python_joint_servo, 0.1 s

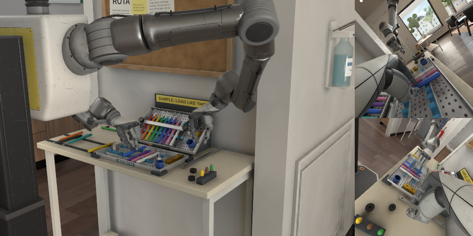R joints 83 79 -123 108 -29 29 79, 474 -271 116, 0 0 -100, 0 100 0, 6, tips 16 33 134, 18 62 135, 7 48 68, -11 46 60. L joints 49 52 -95 109 -12 9 59, 438 13 40, 1 -44 -90, -3 90 -44, 0, tips 17 -39 134, 18 -62 135, 7 -49 68, -11 -46 60. Torso joints 821. Camera -645 -1021 545, 77 59 -25, 60 -80 -1
right.servo_j([1.447, 1.371, -2.149, 1.888, -0.510, 0.509, 1.380])
right.gripper.move(0.006)
right.move_thumb(0.016, 0.033, 0.134)
right.move_index(0.018, 0.062, 0.135)
right.move_middle(0.007, 0.048, 0.068)
right.move_ring(-0.011, 0.046, 0.060)
left.servo_j([0.861, 0.913, -1.659, 1.895, -0.217, 0.154, 1.038])
left.gripper.move(0.000)
left.move_thumb(0.017, -0.039, 0.134)
left.move_index(0.018, -0.062, 0.135)
left.move_middle(0.007, -0.049, 0.068)
left.move_ring(-0.011, -0.046, 0.060)
torso.move(0.821)

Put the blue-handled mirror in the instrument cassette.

right.gripper.move(0.005)
left.servo_j([0.851, 0.904, -1.656, 1.882, -0.218, 0.157, 1.031])
left.move_thumb(0.018, -0.049, 0.131)
left.move_index(0.019, -0.052, 0.132)
left.move_middle(0.007, -0.048, 0.068)
